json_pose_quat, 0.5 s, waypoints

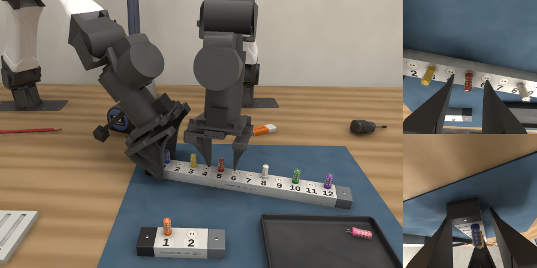R 380 107 816, 17 57 -80, -96 28 0, 56. L 405 216 841, 26 -7 -96, 28 96 0, 44. Camera 848 171 1154, -87 1 -50, 2 100 0
{"right": {"position": [0.380, 0.107, 0.816], "rotation": [0.252, -0.569, 0.760, 0.187], "gripper": 0.056}, "left": {"position": [0.405, 0.216, 0.841], "rotation": [0.133, 0.138, 0.981, -0.017], "gripper": 0.044}}

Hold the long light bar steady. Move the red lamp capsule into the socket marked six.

{"right": {"position": [0.381, 0.107, 0.815], "gripper": 0.024}, "left": {"position": [0.405, 0.214, 0.839], "rotation": [0.130, 0.145, 0.981, -0.013], "gripper": 0.007}}
